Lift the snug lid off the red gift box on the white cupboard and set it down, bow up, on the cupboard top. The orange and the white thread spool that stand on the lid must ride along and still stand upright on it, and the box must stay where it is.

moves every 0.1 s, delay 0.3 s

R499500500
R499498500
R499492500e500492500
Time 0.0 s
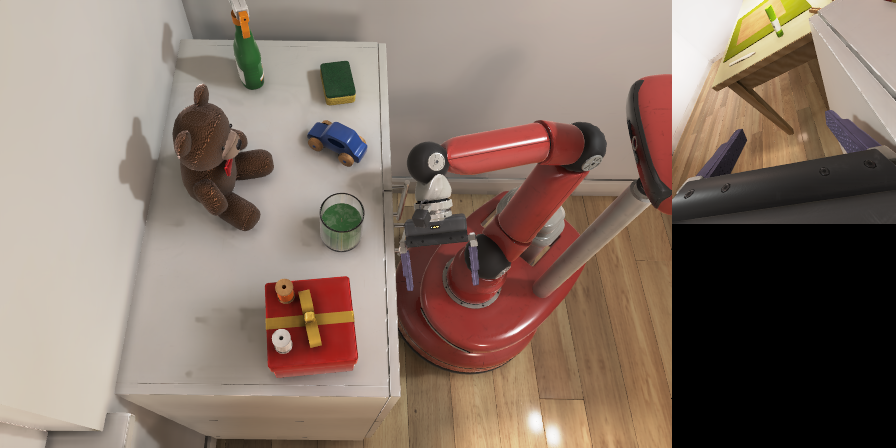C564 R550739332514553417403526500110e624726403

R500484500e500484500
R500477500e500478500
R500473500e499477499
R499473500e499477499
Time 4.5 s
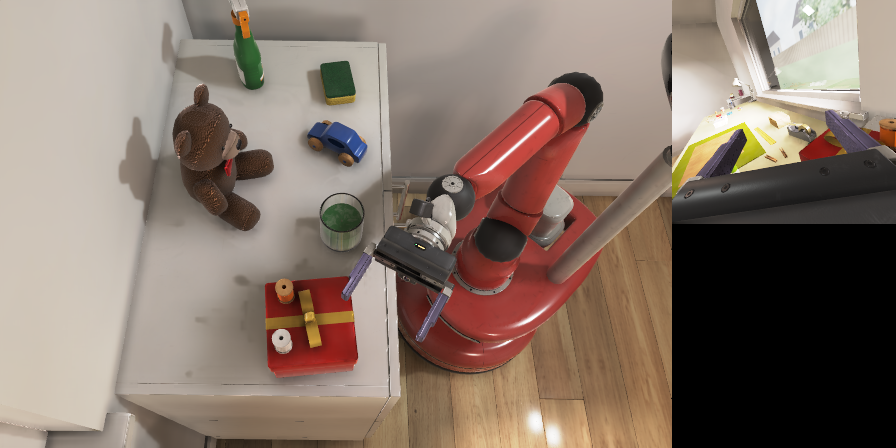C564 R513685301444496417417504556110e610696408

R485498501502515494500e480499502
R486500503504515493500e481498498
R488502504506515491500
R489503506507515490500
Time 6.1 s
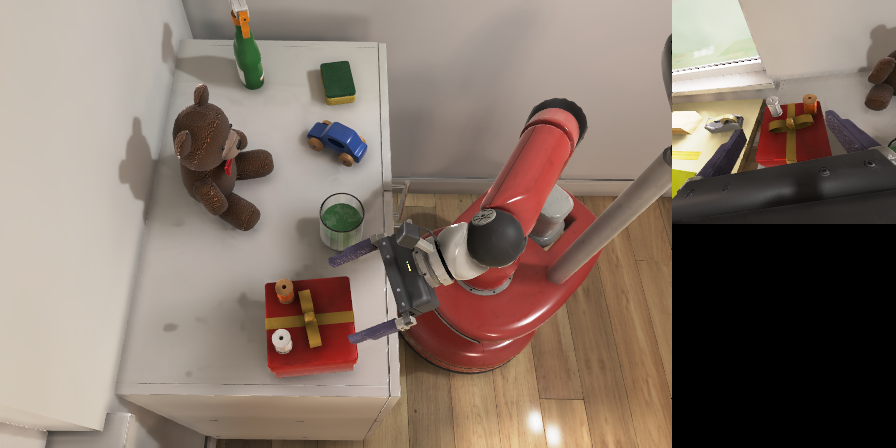C564 R501689310414547480477500597110e596692390

hold
hold
hold
R499499502
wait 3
R496503501499500505500
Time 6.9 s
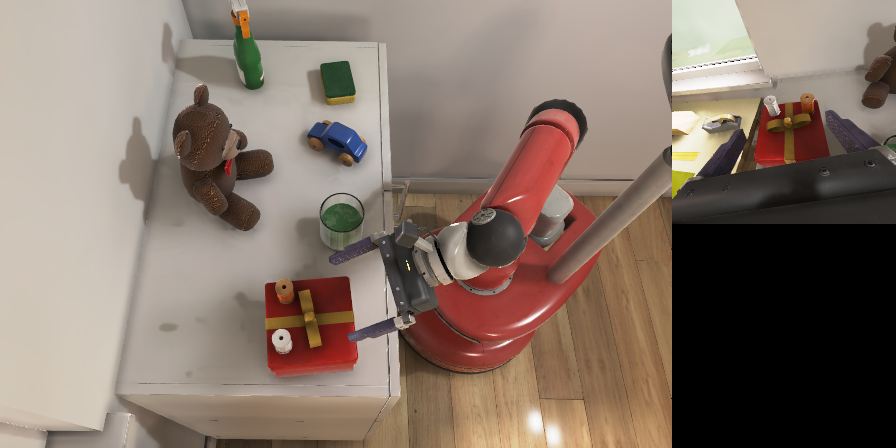C564 R501689310414547480478501598110e596692390

R492508500498500510500
R488512499497500514500
R487513499496500516500
R487514499496500517500
R488515498496500517500
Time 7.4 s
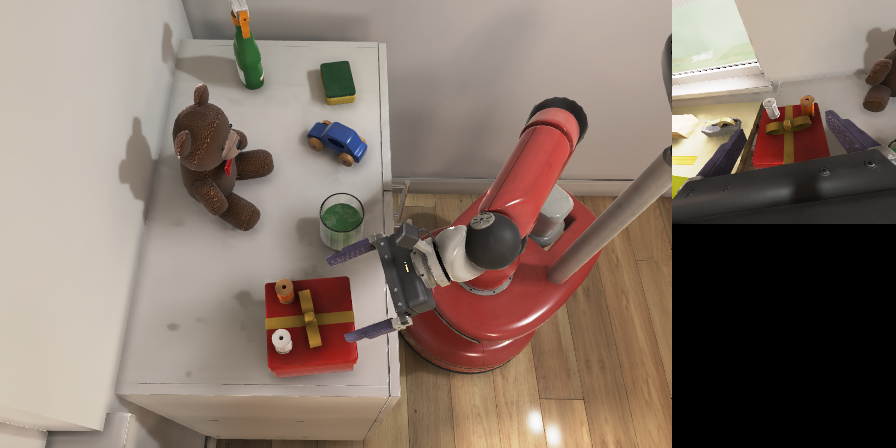C564 R499690310411541480478500598110e597692392

R488515498496500517500
R488515498496499516500
R489515498497499512500
R490514498498499507500
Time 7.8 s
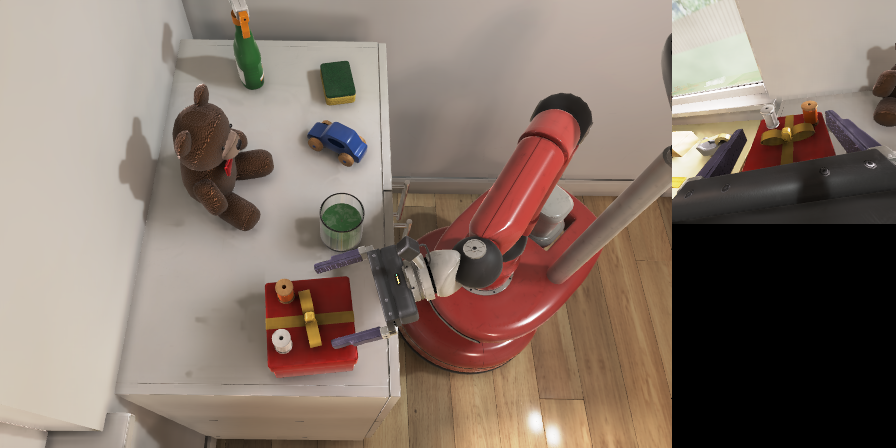C564 R494696309404518478478500598110e600692393

R491511499499500503500
R493509500
hold
R499501501
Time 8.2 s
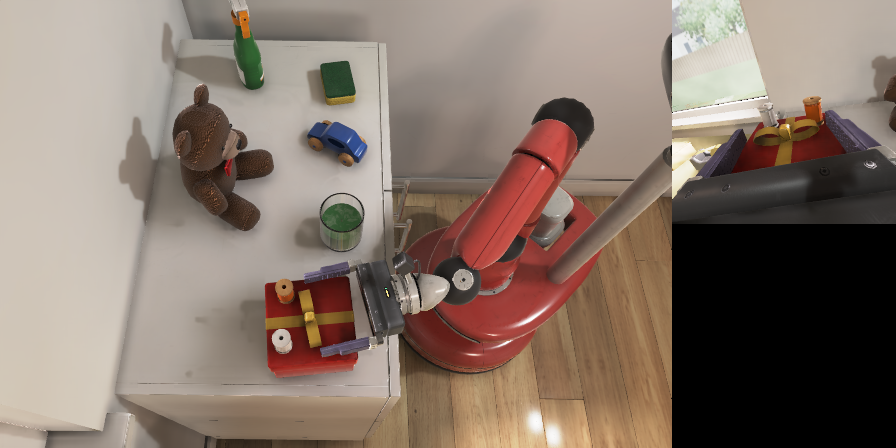C564 R489703308403500477477500597110e599692389

hold
hold
R499500501500500500460
R499500501500500500460
R500500501500500500460
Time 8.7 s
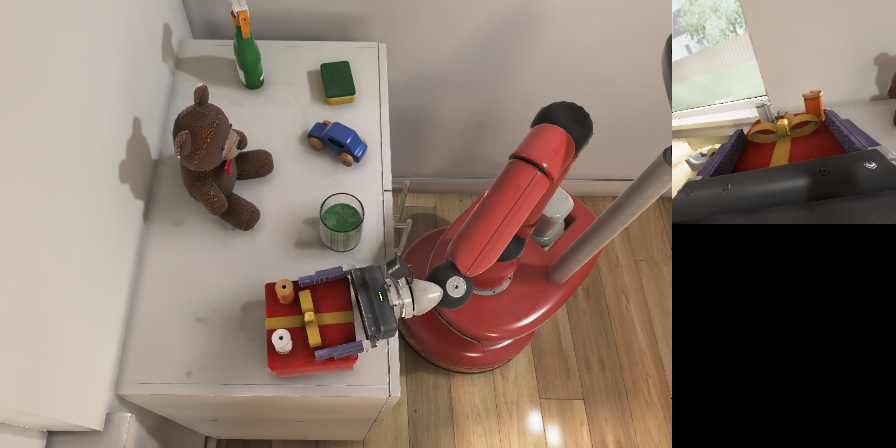C564 R488705307403500477477500597110e599692388

R500500501500500500460
R500499501500500500490
R499499502500500500490
R499500502500500501490
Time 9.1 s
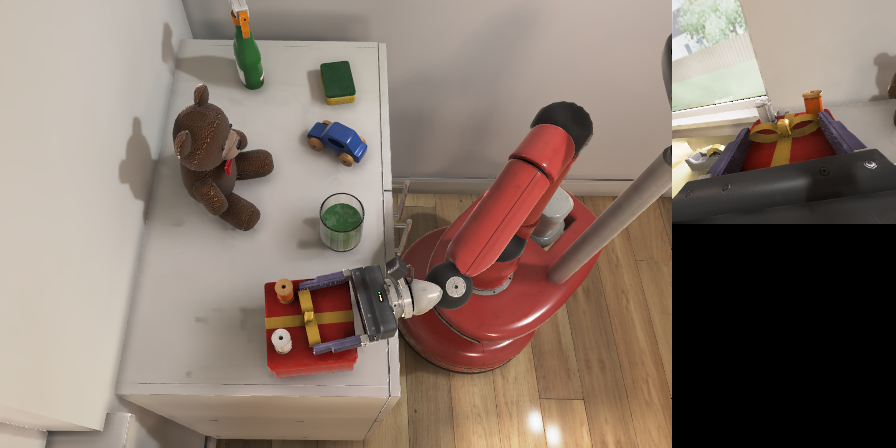C564 R488705307403500477477500597091e599692388

R500501502499500503500
R500502501499501506500
R500502501499500508500
R500502500499500509500
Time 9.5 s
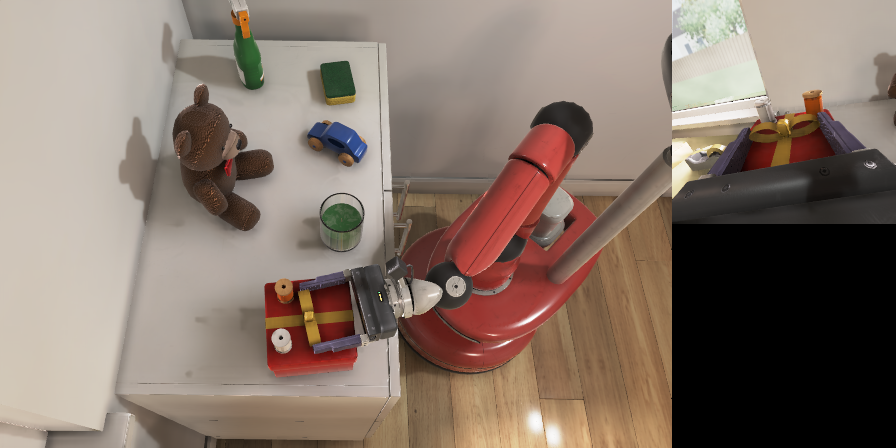C564 R488705307403500477477500597091e599692388

R500503500498500509500
R500504500494500507500
R499505499488499505500
R499505498483499503500
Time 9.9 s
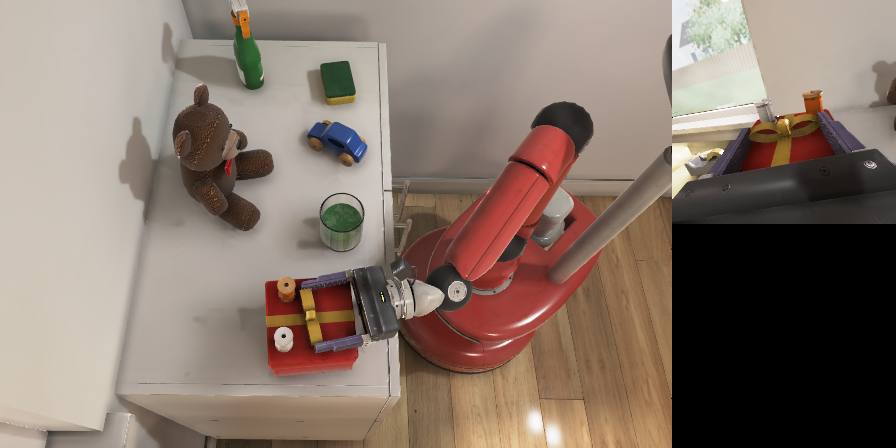C564 R489704308403492477477499597091e598691388

R499507498481499501500
R499509498482499500500
R498511498482499499500
R498512498483499499500
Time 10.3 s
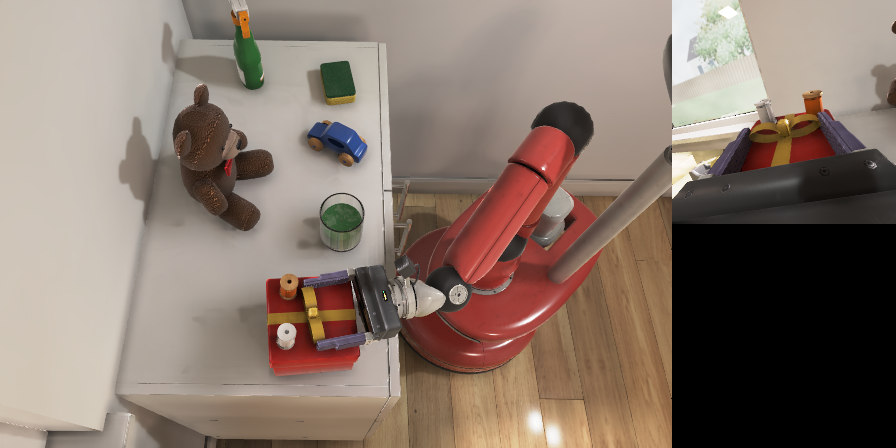C564 R489702308404486477476506597091e598691388

R498513498484500499500
R498514498486500499500
hold
hold
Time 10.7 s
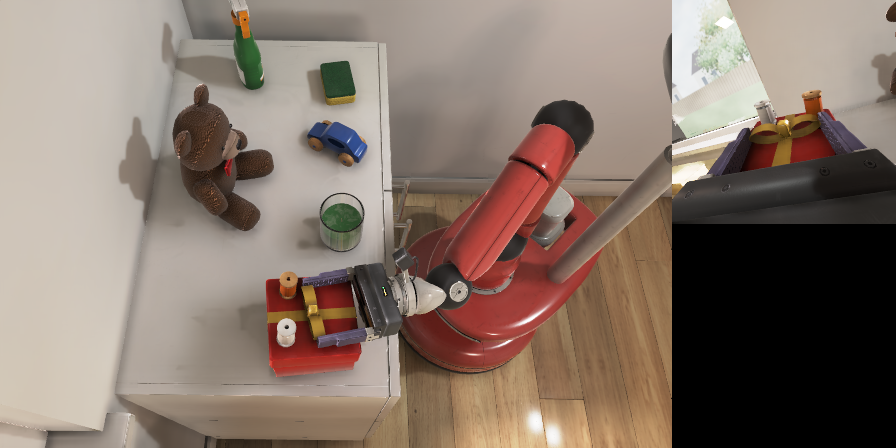C564 R489701309404486477475517595092e598692389

hold
R498517496489501500500
R497518496487501498500
R496519496487501496500
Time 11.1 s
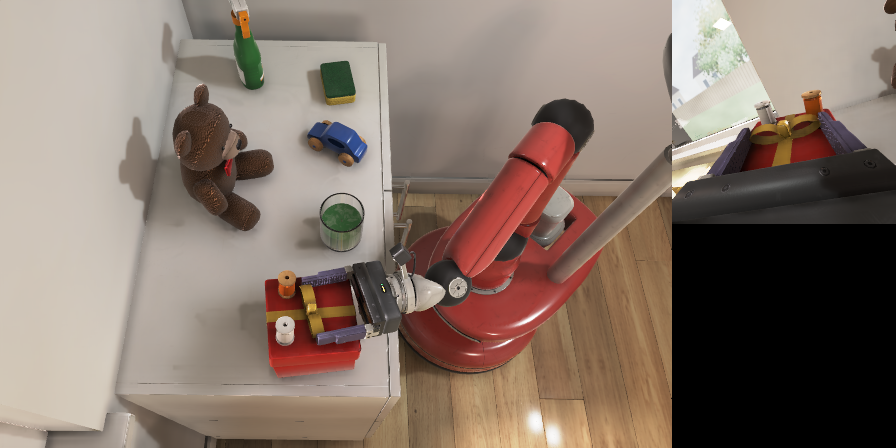C564 R489701309404488476474520594092e598692389

R496520496487501496500
R496519495489501497500
R497517495492501499500
R498508497499502499500
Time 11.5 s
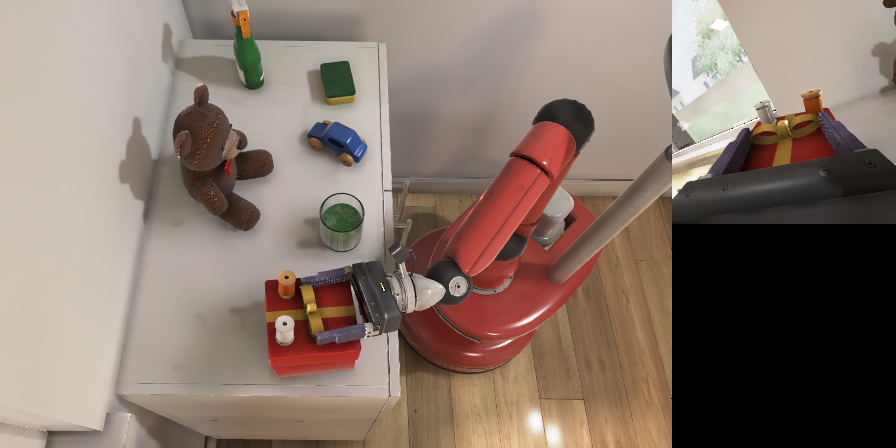C564 R489701309403490476475526593092e598692389

R499498500504502499500
R499491499505501501500
R501487499508500502500
R501488498510500501500
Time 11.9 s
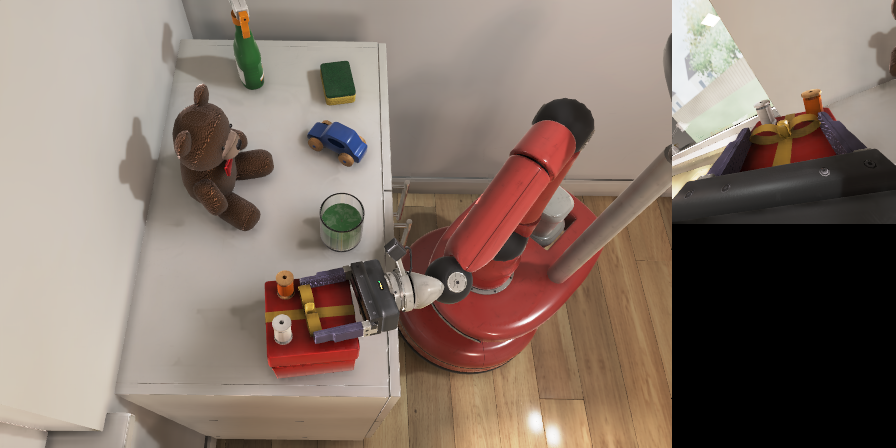C564 R488702309403496477477525594092e599692389

R500491497511500500500
R499494496511500499500
R500496497509500499500
R500498499505500499500
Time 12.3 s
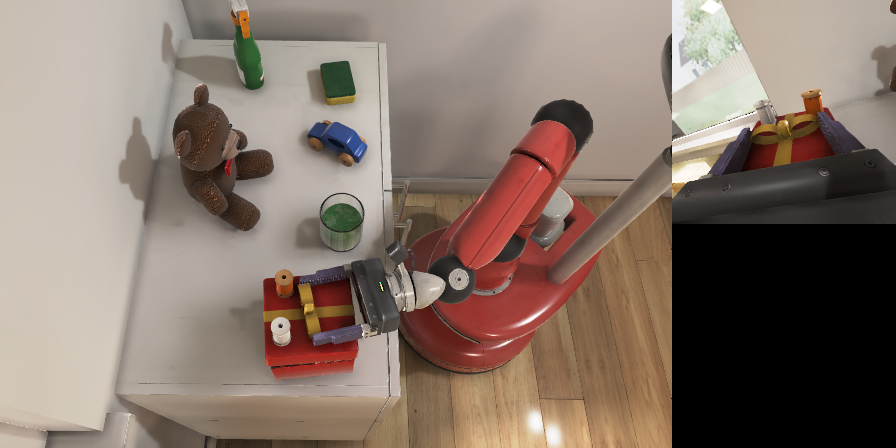C564 R488697308403497477477514596090e599692389

R500499500
hold
hold
R500500502499503500500
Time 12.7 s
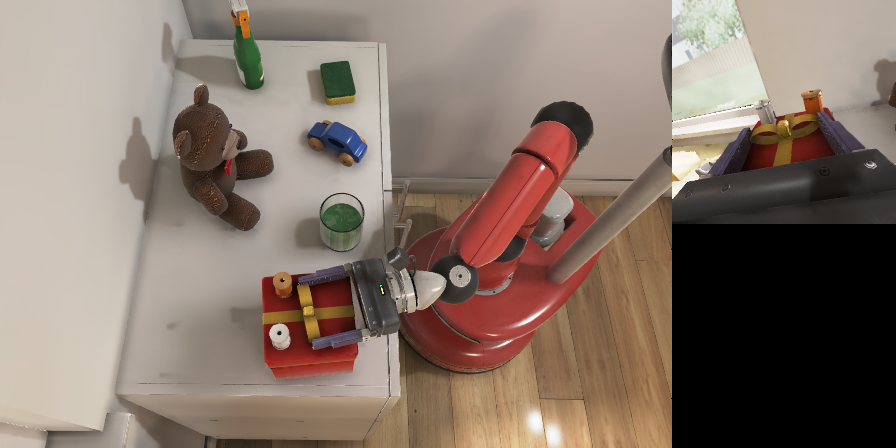C564 R488696307403501477477504597090e599692389

R500501503498506499500
R500505502498506499500
R500509502499503498500
R500508502501501493500
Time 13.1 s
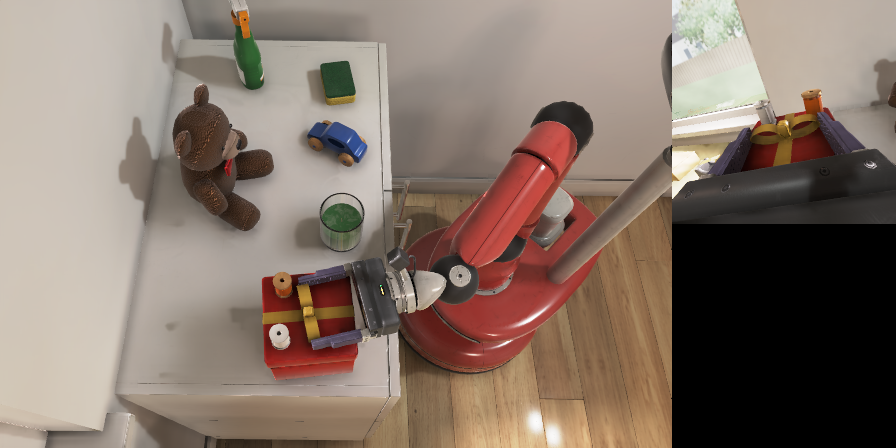C564 R488696307402501480480505598090e598692387

R500504502502501486500
R499503502502501482500
R499503501502500482500
R500503501502500482500
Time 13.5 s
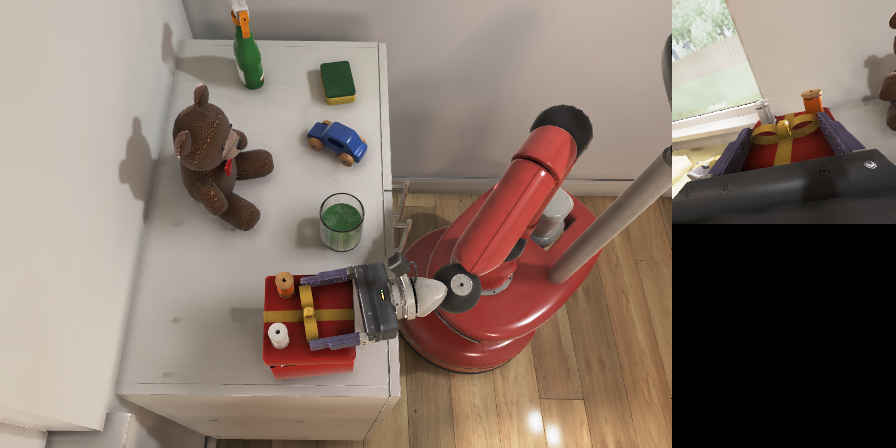C564 R488698307401505484484505599090e598691386

R500503501502500481500
R500503501502500481500
R500503501502500481500
R500504501503501481500
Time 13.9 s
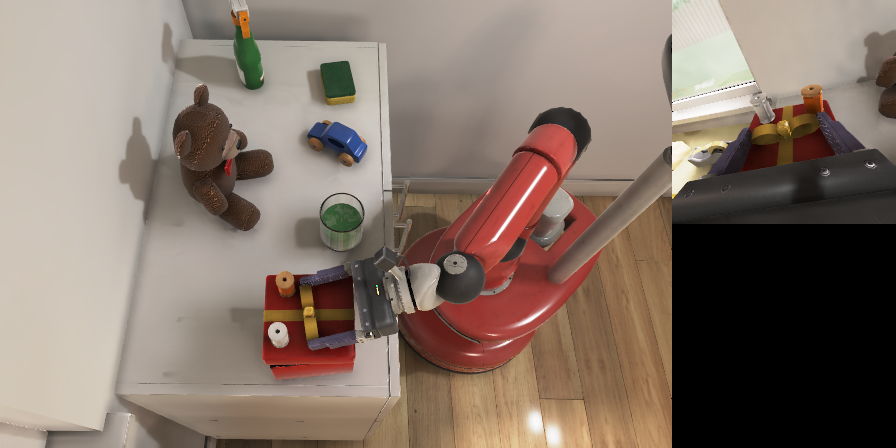C564 R488699307406531485486506599090e596691383

R501504501503501481500
R501504501503501482500
R501503501502500483500
R500498501
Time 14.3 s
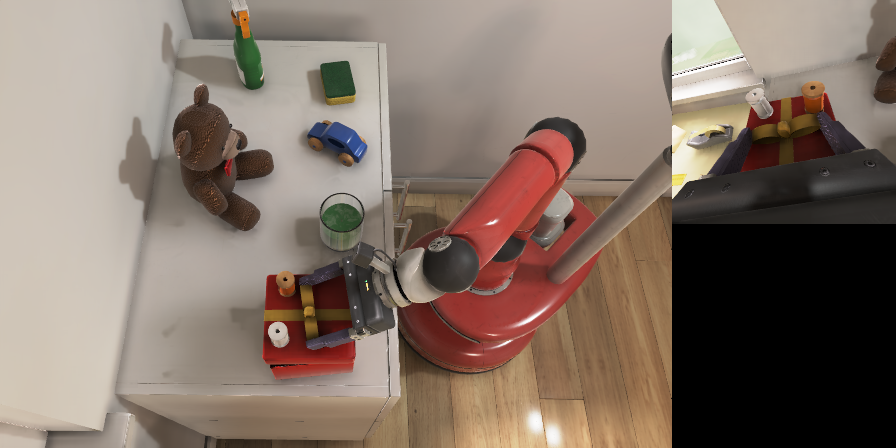C564 R488699307416552486487505599090e593691378

R500492501500500497500
R500487501500500503500
R500485502500500504500
R500490501
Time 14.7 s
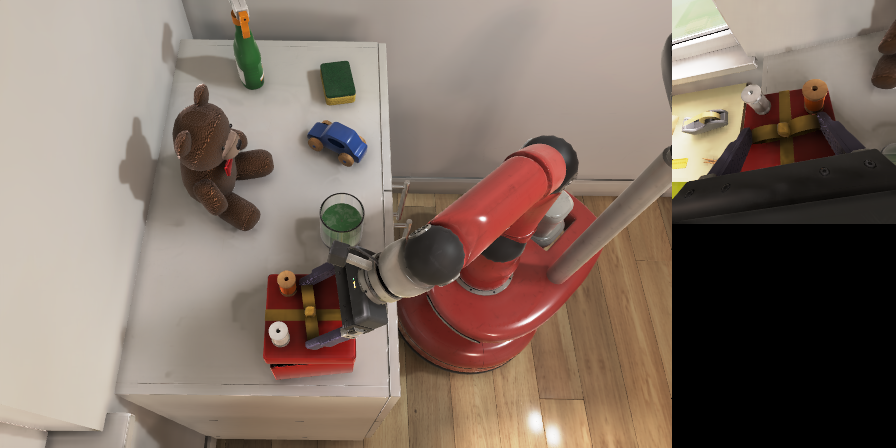C564 R488699307428568488488505599090e589692370

hold
hold
R500499502
hold
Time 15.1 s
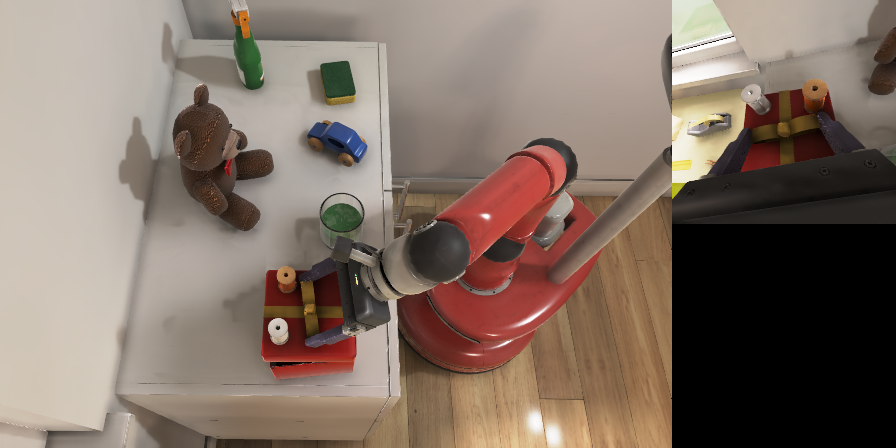C564 R488694307426566488488505599090e588692369

hold
R494499504
R486499506499500500500
R477500509
R471499511
R469499512
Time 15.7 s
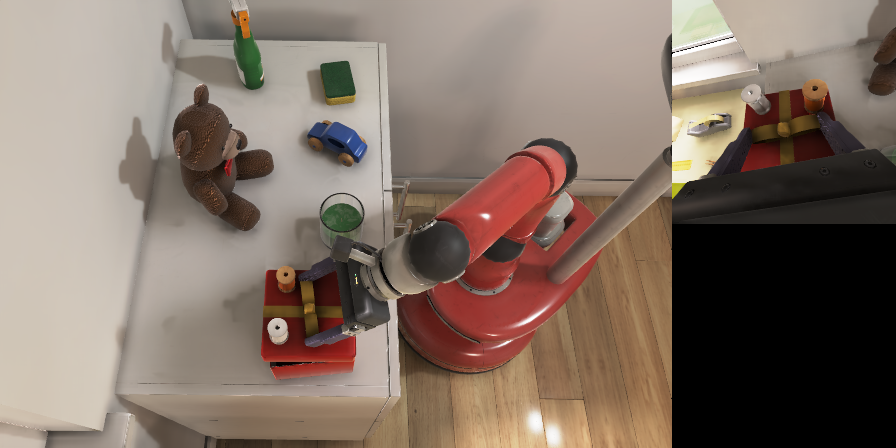C564 R487694308426566488488505599090e587692369

R469499512
R469499512
R464499513
R458500516
